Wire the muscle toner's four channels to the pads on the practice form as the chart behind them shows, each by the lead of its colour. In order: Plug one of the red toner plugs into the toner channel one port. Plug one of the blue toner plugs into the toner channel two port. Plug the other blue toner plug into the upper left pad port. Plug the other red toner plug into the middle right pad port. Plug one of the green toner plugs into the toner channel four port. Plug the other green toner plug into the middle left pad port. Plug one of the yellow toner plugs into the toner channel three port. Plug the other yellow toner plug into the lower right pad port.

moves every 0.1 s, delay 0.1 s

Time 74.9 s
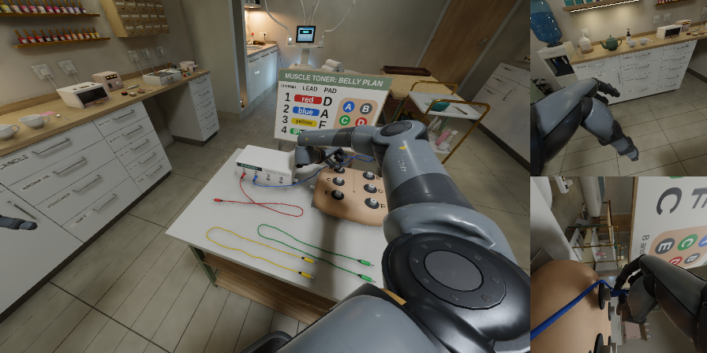C542 R585623405578559480547465581000t510537607i524554611m506545564r486543557e570553328 L358583304506588547597506477071t517513622i529395624m506456575r487460567e379535187 E473542

R499498499499500500500
hold
hold
R499500498502500500500
R499502497504500499500
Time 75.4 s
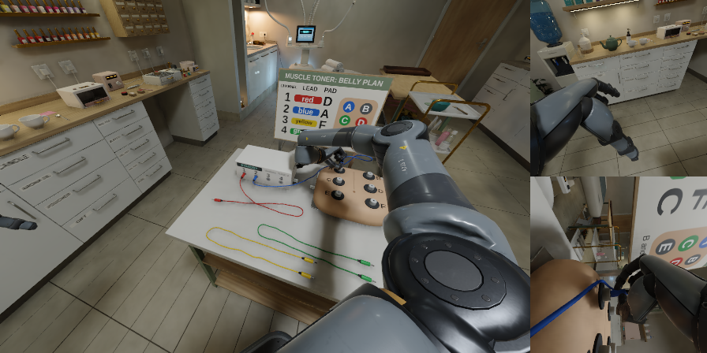C542 R585623405579558480547465581000t510537607i524554611m506545564r486543557e571552328 L358583304506588547597506477071t517513622i529395624m506456575r487460567e379535187 E473542

R499505497506500499500
R499508496508500498500
R499511496508500498500t510521487i498475479m500500499r500500499
R499515496505500498500
R499517496503499499500
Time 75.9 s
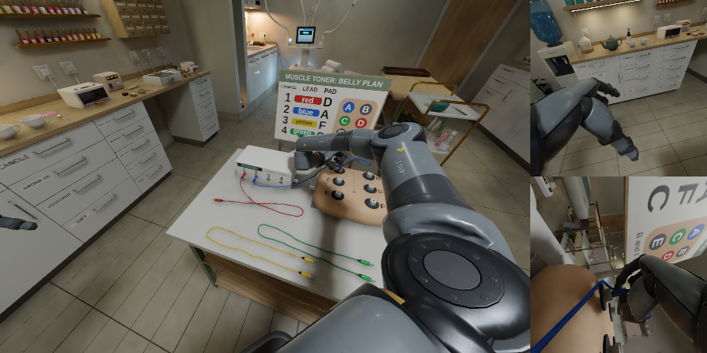C542 R586623405581558488546452575000t509538606i525554611m506545564r486543557e571554329 L358584304506588548597506477071t517513622i529395624m506456575r487460567e380535188 E473542

R500518496502499500500
R500516496500500500500
R500516495e497504501
R501515496e495501502
R502515496t513517490e495501502
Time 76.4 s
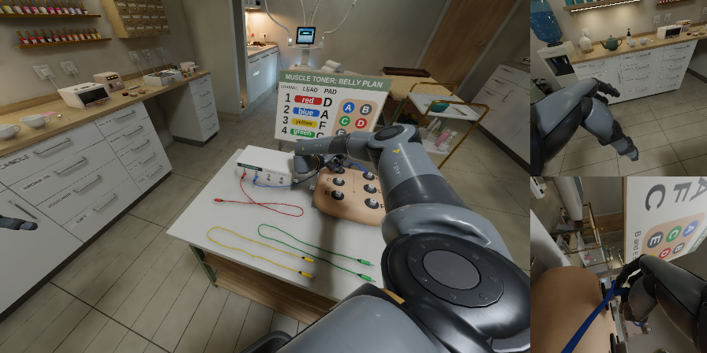C542 R586624405582557491545447572000t507541605i525555611m506545563r486543557e570555329 L358584305506588548597506477071t517513622i529395624m506456575r487460567e380535188 E473542

R501515498
R500515499
R499515498
R498515497
R498514498495499501500
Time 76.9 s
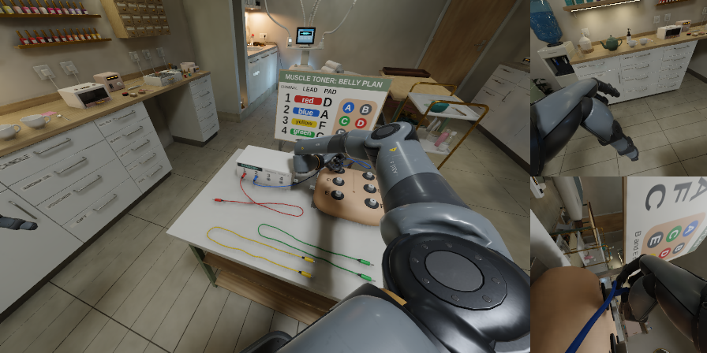C542 R585624405582557491545447572000t507541605i525555611m506545563r486543556e568554330 L358583305506588548597506477071t517513622i529395624m506456575r487460567e380535188 E473542

R499512498493499502500
R500509499489499503500
R500506500487499504500
R500505500488500503500
R500504500491500502500
